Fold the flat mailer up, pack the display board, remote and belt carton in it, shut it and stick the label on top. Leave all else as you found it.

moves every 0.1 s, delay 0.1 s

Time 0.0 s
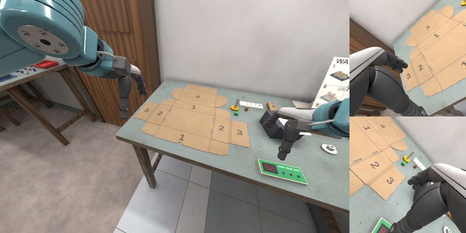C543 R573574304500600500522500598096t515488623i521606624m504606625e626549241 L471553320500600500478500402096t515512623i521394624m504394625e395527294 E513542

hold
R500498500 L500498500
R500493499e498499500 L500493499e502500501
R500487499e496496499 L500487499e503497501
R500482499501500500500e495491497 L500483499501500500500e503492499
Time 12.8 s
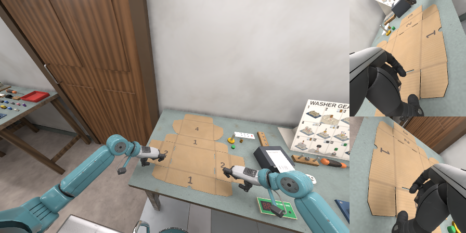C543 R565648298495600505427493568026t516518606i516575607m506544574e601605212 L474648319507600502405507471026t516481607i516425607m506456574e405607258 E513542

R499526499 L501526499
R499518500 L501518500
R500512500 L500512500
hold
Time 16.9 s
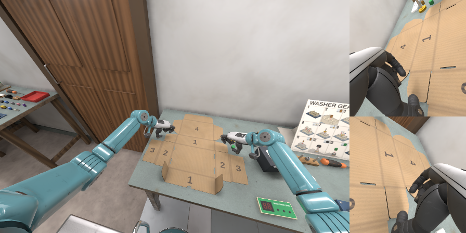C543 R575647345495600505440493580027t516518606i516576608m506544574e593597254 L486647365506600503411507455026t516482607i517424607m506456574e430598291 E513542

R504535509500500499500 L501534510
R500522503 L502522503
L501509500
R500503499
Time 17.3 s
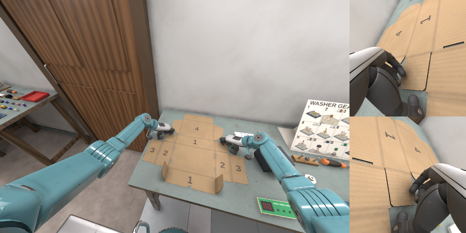C543 R578660350495600506440493580026t516518606i517575608m506544574e586593263 L486661371506600503411507455026t516482606i517424607m506456574e440593297 E513542

hold
hold
hold
R497502500i499500500 L502501500
R494502501 L505501499
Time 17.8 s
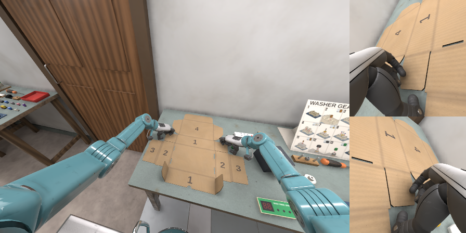C543 R578660350496600506440493580026t516518606i516575608m506544574e586593263 L486661371506600503411507455026t516482606i517424607m506456574e440593297 E513542

R491502501 L508501499
R492502501 L507500499
R494497501 L505496499
R495491500t501501500 L503490500t501499500
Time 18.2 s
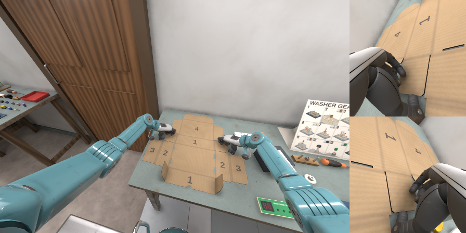C543 R575660351496600506440493580026t516518606i516575607m506544574e585593264 L488661371506600503411506455027t516482607i517424607m506456574e441594297 E513542

R495485501 L504485499
R493482501 L507481498
R489478502500501501500t503502500 L511478498500499499500t503498499
R484475504500503501500t503502499i500500499 L517475497500497499500
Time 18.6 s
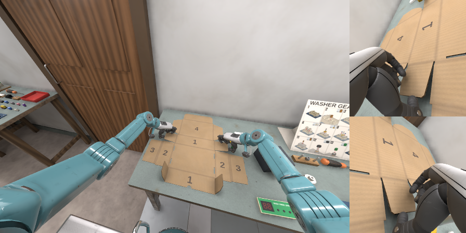C543 R574654351496600506440493580027t514518607i516575608m506544574e588594261 L489654371506600503411506455027t514483607i517424607m506456574e438595296 E513542

R475477506500506500500t504502499i500500499 L525477495500494499500
R468483509500509500500i500501500 L533482494500491500500t504498499
R461495510499510501500i500500501 L540494493499490500500t504497499
R458507511499511501500t504502500 L543507492499489499500
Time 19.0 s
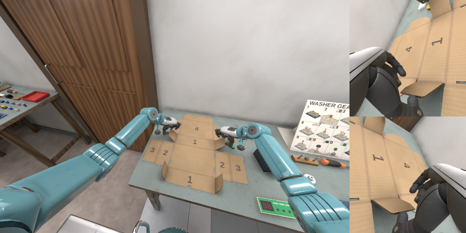C543 R564643355497600507448493585026t516519606i516576607m506544574e585595263 L499643370505600504416507446026t516481606i517424607m506456574e441596296 E513542

R460519511499512500500 L540518493500488500500
R466526510500513500500 L534524495500488500500t500502501
R473519509502513504500t499498501 L528517496500488496500t499502501
R481514504503512506500t498499501 L518514495499487494500t499502501
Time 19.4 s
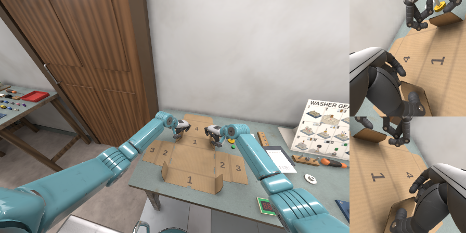C543 R550648358497600506461494592024t519520606i516575608m506544574e576597263 L514648366505600504425506435024t519480605i517424607m506456574e450598292 E513542

R489514503503513508500t498499500 L511514498499486491500t498502501
R495509503503512509500t498499500 L506510501499488491500t498501501
R501489499501502503500 L499490500500498497500
R507468495499491495500t499499500 L492467498501509504500t499500500
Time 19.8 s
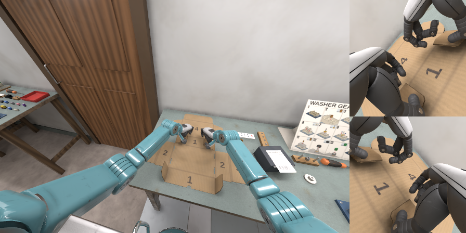C543 R544653360487599511480487597026t517519606i516575608m506544574e570601261 L520654365516599504440513421026t517482607i517424607m506456574e454601288 E513542

R511460491498486492500 L486459497502514508500t499500500e478492513
R515463488498485492500e528490501 L481463496502516508500e471488517
R524476481499484494500 L470476494501516506500
R533489474499483497500 L458489491500517503500t501500500
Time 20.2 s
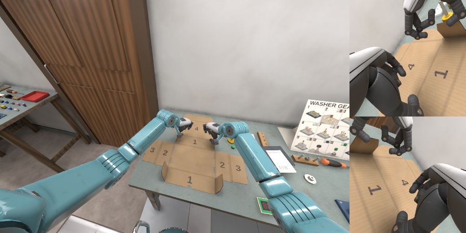C543 R550638355496600508460491591027t516518606i516575608m506544574e582598260 L513638364507600505424508435026t516482607i517424607m506456574e442597293 E513542

R538498469499484500500 L452497489500517501500e461502495
R540500468499484500500 L451500490500516500500
R540502468499484500500 L451502489499515500500
R539502469500484500500 L450502489499515500500
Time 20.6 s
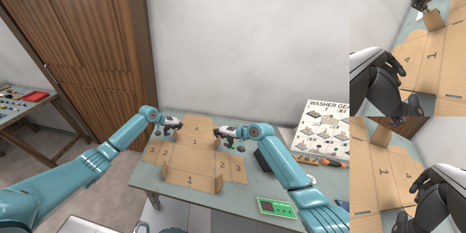C543 R564637344496600506442493581027t516518607i516575608m506544574e593598253 L495637360506600504412507452026t516482607i517424607m506456574e429598291 E513542

R539504469500485501500 L451503490500515500500
R538508469499486501500 L452507490500514500500
R534518471499490500500 L458518489499511500500
R528529474499493500500 L464530490499507500500
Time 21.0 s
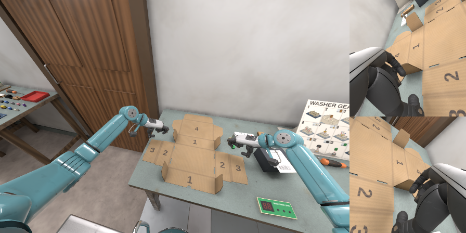C543 R580638331494600505426492566027t516518607i516575608m506544574e604595244 L474638355507600503404507472026t517482607i517424607m506456574e415596287 E513542

R521538479 L472539491500504501500
R515542485 L479542493
R507538491500500499500 L490538495
R500530497 L498529497
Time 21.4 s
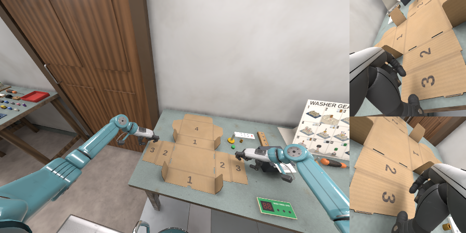C543 R590655321494600504422493562027t516518607i516575608m506544574e605598238 L461655351507600502402507479026t517482607i517424607m506456574e412599282 E513542

R498516500 L501516499
R499505500
Rt500501500
hold
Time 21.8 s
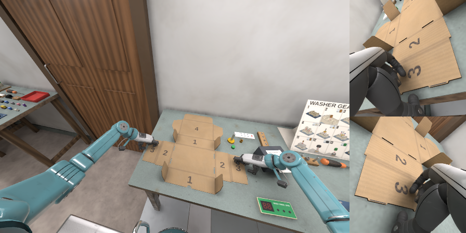C543 R590661321495600505422493562026t516519606i516575607m506544574e603599239 L461661351507600502402507479026t517481606i517424607m506456574e413600282 E513542

R499503500 L501501500t499500500
R497503501 L503501500
R494502502i500501500 L506501499
R491502503 L508501499i499500501
R491501503 L508500499
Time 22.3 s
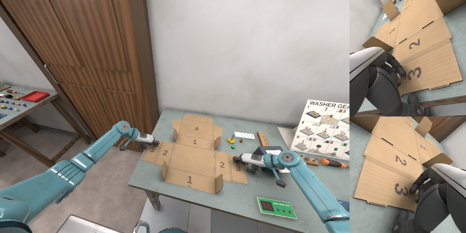C543 R588661322495600504422493562025t516519606i516575607m506544574e602599239 L463661350506600502402507479026t516481606i516425607m506456574e414600282 E513542

R494497502 L505496499
R496492501t501500501 L503491499
R496486501 L504486499
R494482501 L506482499t501499500
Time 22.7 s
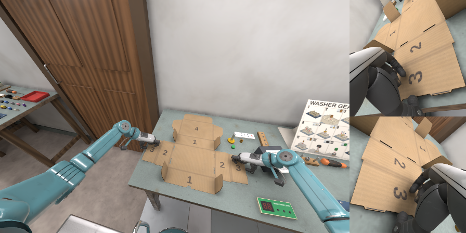C543 R587658322495600504421493561028t515517608i516576607m506544574e603599238 L464658350506600502402506479027t515483607i516425608m506456574e413600282 E513542

R489478502t502501499 L510478498
R484475504t502502498 L515475497t502498499
R478476506 L522476495i500500499
R472479506t503503498 L528480493499499499500t503497498
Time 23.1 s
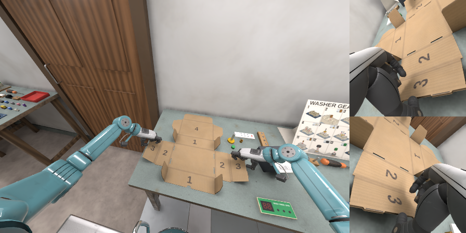C543 R584649323495600504421494561029t515516607i516576607m506544574e605598238 L467649349506600502402506479028t515483607i516425608m506456574e412599282 E513542

R467484508500501501500t503504498 L532483493499498499500
R466487508500503501500 L534487492499497499500t503497499
R468488508500504501500t502502499 L533488493500496499500
R469485508500505501500t500500501 L530484494500495500500t500500501
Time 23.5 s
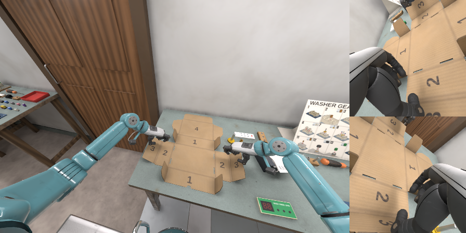C543 R569641326495600504423493564025t518520605i516576607m506544574e602599241 L482641346507600502403507476025t518480606i516425607m506456574e416600283 E513542

R471484507500505500500t498499501 L528484494500496500500t499501501
R476486506500504500500t498498501 L524486495500496499500
R496489502500504500500 L504489500500495500500t499501500
R517491497501505500500 L483491505500495500500
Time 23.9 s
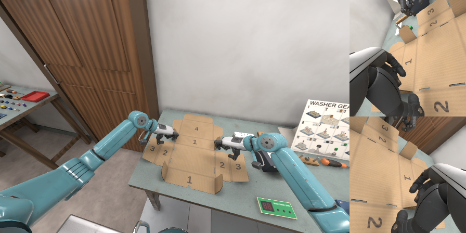C543 R561635328495600504428493569026t517519606i516576607m506544574e599600243 L490635345506600502405507469026t517481607i516425607m506456574e419600284 E513542

R529492494501506500500 L472493507500495500500
R529493494500506501500 L475492506500494500500
R526495493497509503500 L499488496500493501500
R521498491495512505500 L525485484499492502500
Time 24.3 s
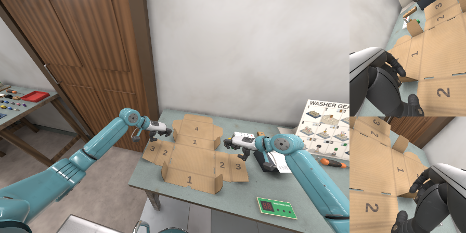C543 R573632326494600504436493576026t516518606i516576607m506544574e605598238 L483631346506600503408506461026t516481606i516425607m506456574e414599283 E513542

R520499490495514505500 L540486479499492502500
R519499490495514505500 L544491480499492502500
R519499490494514505500 L543503483498493503500
R518500490494513505500 L542515487499495503500
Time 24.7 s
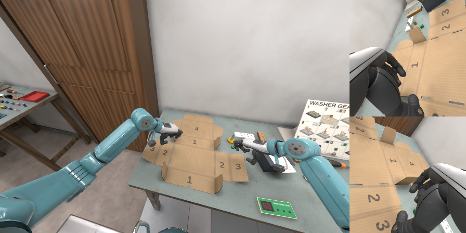C543 R581632321486599498453495588026t516518606i516576607m506544574e608597232 L500628338502600501413502450026t516481606i516425607m506456574e425603284 E513542

R518501490495513506500 L534527491499497502500
R518503490496514506500 L524537494499498501500
R516506492496514505500 L512545497
R514511493496514505500 L505547499
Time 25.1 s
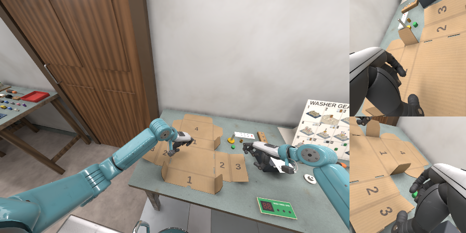C543 R588633317477597495472498596026t516518606i516576607m506544574e610597226 L511643335499600499415499447026t516481606i516425607m506456574e434606281 E513542

R513517493497515506500 L501543499
R512520493499515506500 L499537500
R510523494499514505500 L499530500
R509523495499513505500 L500522500
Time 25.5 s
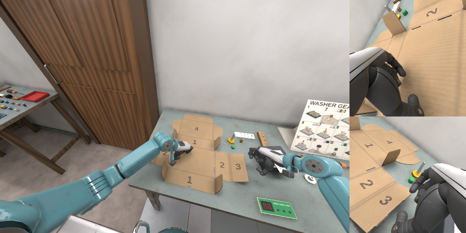C543 R593641315468595498494500600026t516518606i516576607m506544574e608600220 L511659335500600499415499447026t516481606i516425607m506456574e435609277 E513542

R506515497500509503500 L500512500
R502506499 Li500499501
hold
R500501501
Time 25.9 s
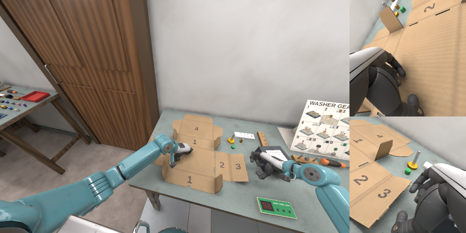C543 R594645314465594501502500600026t516518606i516576607m506544574e606602218 L511661335500600500415500447026t516481606i516425607m506456574e436609278 E513542

Li500499502
hold
R499511501500502501500
R497531502500506504500 Li499499502
R493537503500507509500
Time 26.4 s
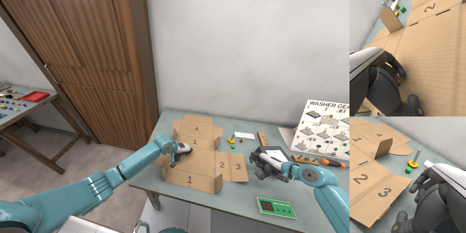C543 R593651314463593502506500600026t516518606i516576607m506544574e604604218 L511661335500600500415500447026t516482606i517426607m506456574e436609278 E513542

R487526505501506514500 Li499498502
R483512507502505516500
R480504508502503517500
R477500511502502517500i500499500 Li499497502
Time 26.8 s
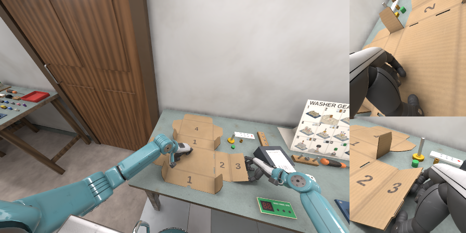C543 R586657317444582507513500599027t516518606i516576607m506544574e598608220 L511661335500600500415501447026t516482606i516426607m506456574e436609278 E513542

R471499513502501516500
R466499514502500512500
R463497514501500506500 Lt500500501
R464489512500500502500
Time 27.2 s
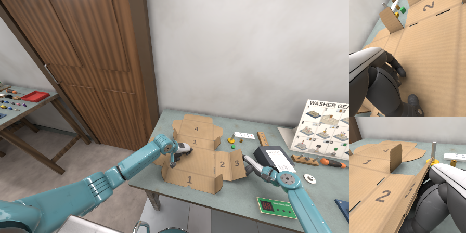C543 R573656322431571511515499599026t516518606i517574606m506544574e591611224 L511661336500600501415500447025t516482606i516426607m506456574e436609278 E513542

R462480509i500501502 Li499496503
R459479508499498499500i499502503 Lt501500501
R463480509499499496500i500501502e486505506 Li499495503
R464489509499499493500 Lt502501501
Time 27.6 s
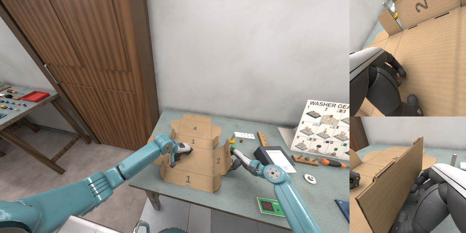C543 R559648325431572510514500599026t516518606i516575608m506544574e588612224 L512660335501600501415501447025t515481606i516426607m506456574e436609277 E513542

R465498509499500491500
R485502504499500493500i500501500 L499508498499499501500i499495503
R520502496
R544501490499499497500 Li499494503
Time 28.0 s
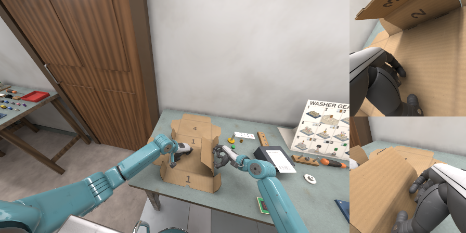C543 R550647327438578509514500599026t516518606i516575608m506544574e582614227 L512660335501600501415501447025t515481606i517426607m506456574e436609277 E513542

R550499489499500493500
R544489491499500489500i500500499 L498508498499500501500
R538474492498499487500i500499499 Lt503502501
R525460495498497485500
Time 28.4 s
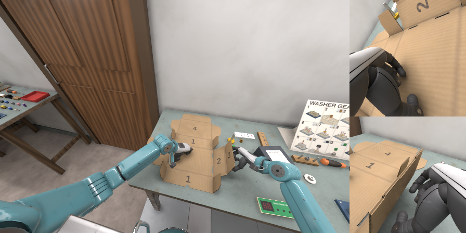C543 R572642322450586507513500599026t516518606i516576608m506544574e595609223 L511660335501600501415501447025t516481606i517426607m506456574e436609277 E513542

R508452499498494484500 Li499493503
R490452504498492483500 L499495498i498493503
R476457507498491484500 L499473498
R465469510499491486500 L498453501t499500500i499498501
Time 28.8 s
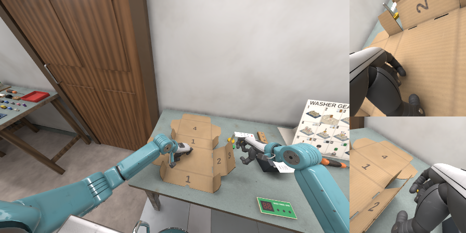C543 R570623322472596501503500600026t516518606i516575607m506544574e601603232 L511656334500600500415500447030t518482607i515419610m506456574e435609277 E513542

R454485512500492489500 L493445502499499499500i501504498
R447497513501493491500 L480453505497497497500i501505497
R446502514501493492500 L464469509494493495500i501504498e476495501
R446504514501493493500 L451482513492491494500e470496496
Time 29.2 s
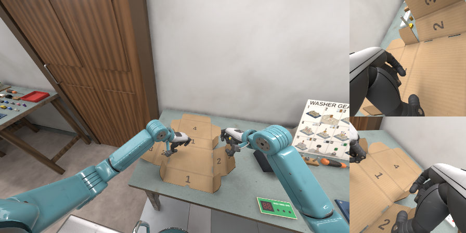C543 R550619328487599499492500600026t516518606i516575607m506544574e591603247 L503637337504600496418501442027t517482607i516424608m506456574e427606280 E513542

R446504513501493493500 L446491514491490493500
R448508513501493493500e471495526 L445494515491490493500
R451515513501494494500e475492523 L445496514491490493500
R461527510501495495500e479497513 L445496515492490492500
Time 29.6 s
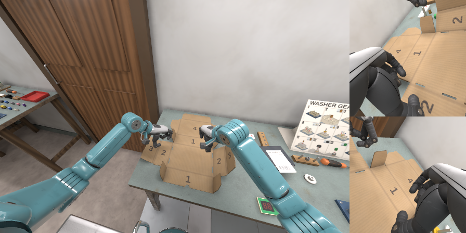C543 R528623333497600500482500598026t516518606i516575607m506544574e579601258 L480633342516597485428501431027t517482607i516425608m506456574e414603277 E513542

R476541506500497497500 L445496515492490492500
R489550503 L450500513492489492500
R496554501 L460507510491488491500
R500553499 L470515507491488489500
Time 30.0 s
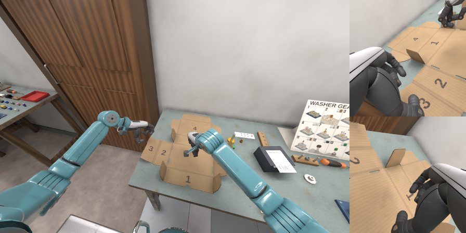C543 R521643335500600499479501598026t516518606i516575607m506544574e573604256 L459633347532592477440501420027t517482607i516425608m506456574e405600274 E513542

R500549499501499500500 L479519505492487488500
R500541499 L485522504493487488500
R501531500 L487524503493487489500
R501520500 L491519502495490491500
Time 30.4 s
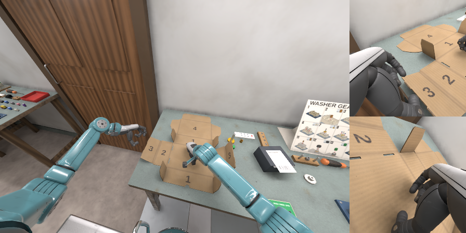C543 R521660335500600500479500598026t516518606i516575607m506544574e570607253 L452642349553581475457500410027t517482607i516425608m506456574e405603270 E513542

L496510500497495496500
Ri500501501 L499503501
hold
hold
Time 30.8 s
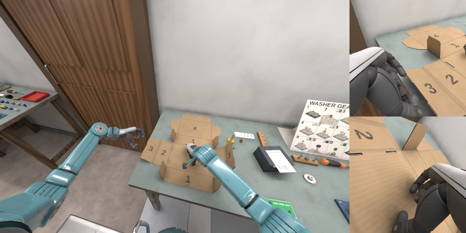C543 R521661336500600500479500598026t516519606i516574607m506544574e569607253 L451644349557579476461500408027t517482607i516425608m506456574e406604269 E513542

hold
Ri500502502
R501509499 L500501502
hold
Rt501500501i499502502 L501501502
hold
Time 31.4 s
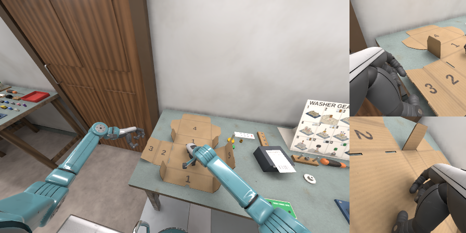C543 R521660336500600501479499598026t516519606i516574607m506544574e569607253 L452644350556579476461500408027t517482607i516425608m506456574e406604269 E513542

Ri499503502
L500504501500499499500
L499522501498495494500
L501540500496492490500
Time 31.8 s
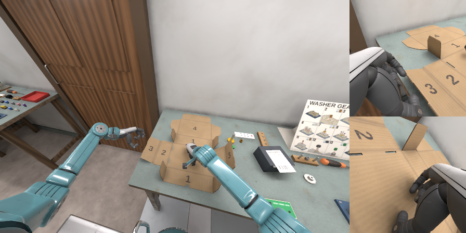C543 R521660336500600501478499598026t516519606i516575607m506544574e569607253 L452645350558578476462500407027t517482607i516425608m506456574e407604269 E513542

Rt501499501i499503503 L512538498497493492500
L524524496499496496500
L534511493
Ri499504503 L540502492
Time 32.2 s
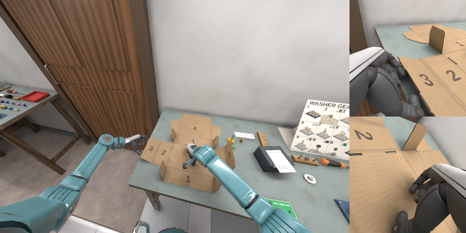C543 R521660336500600501478499598026t516518606i516574607m506544574e570607253 L459658348568571479470500405027t517482607i516425608m506456574e414608268 E513542

L541497491
Ri499505502 L540493492
L537487493
Rt502500501 L535480493
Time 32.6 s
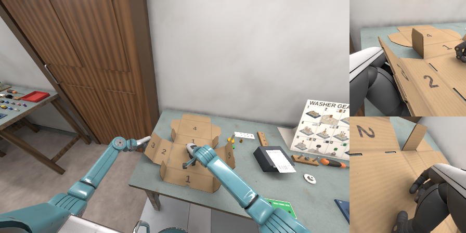C543 R521660336500600501478499598026t516518606i516574607m506544574e570607253 L478655344567571479470500404027t517482607i516425607m506456574e421612263 E513542

Ri499505503 L534477493
Ri499506503 L534479493500500502500
L535487493502500507500
L531495494503501510500
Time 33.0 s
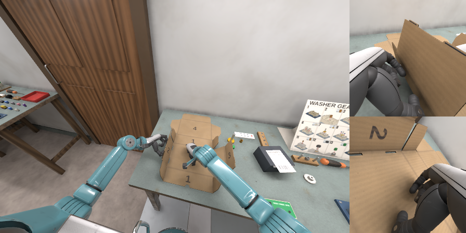C543 R521660336500600501478499598026t516519606i516574607m506544574e570607253 L492647341564574480471500404027t517482607i516425608m506456574e425614261 E513542

L501502501503501508500
L468505509502500504500
Ri499506503 L452499512502500506500e476493502
L454488511503501510500
